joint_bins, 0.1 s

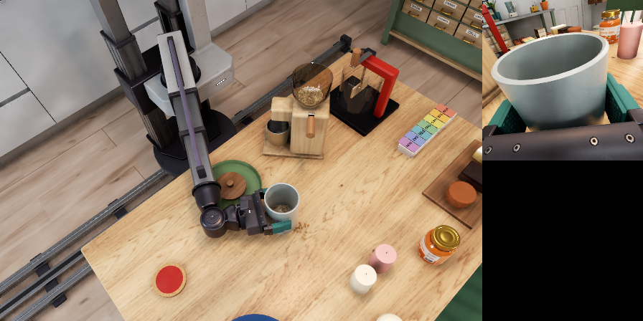R joints 26 140 164 90 -86 90, 772 -153 71, 50 87 0, 87 -50 0, 90. Torso joints 352. Camera 1071 -463 954, -46 31 -83, 65 75 -8

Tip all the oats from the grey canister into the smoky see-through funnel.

128 128 128 127 128 128 216 132
